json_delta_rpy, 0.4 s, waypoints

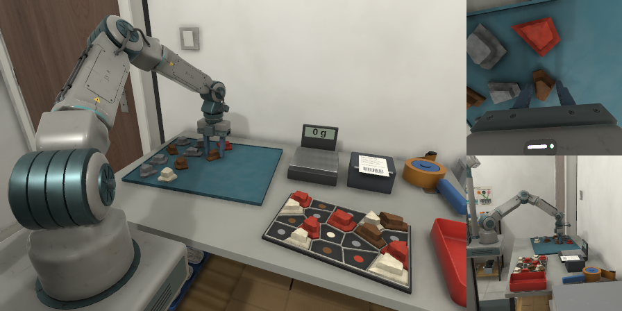R 658 37 30, -1 0 -100, -1 -100 0, 48. Base. Camera -179 -363 455, 84 33 -43, 36 -93 -1

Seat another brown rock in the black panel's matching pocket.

{"arm": {"position": {"x": -0.1, "y": 0.9, "z": 0.5}, "grip": 0.19}, "base": {"forward": 0.2, "left": 0.0, "turn_left": 0.0}}
